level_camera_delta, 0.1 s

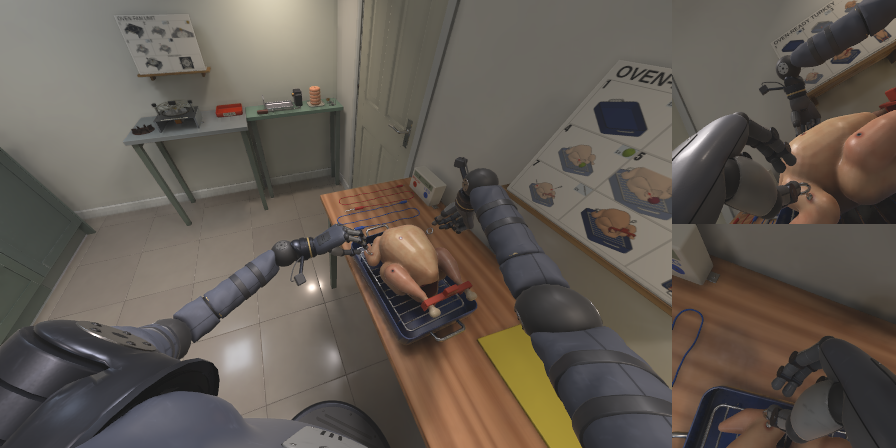R 342 529 519, -49 85 19, 87 46 19, 15, tips 15 31 124, 23 62 125, 6 62 125, -10 40 66, -21 39 60. L 72 527 414, 81 56 14, -53 82 -22, 15, tips 15 -31 124, 23 -62 125, 6 -62 126, -10 -40 66, -21 -39 59. Base. Camera 1533, 0 72 70, 100 0 0

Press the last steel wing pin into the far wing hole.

R500486499500500500519t500487500i501514500m500513500r500500500l500500499 L492490498500500500518t500513500i501487500m500487500r500500500l500500500 B500500500
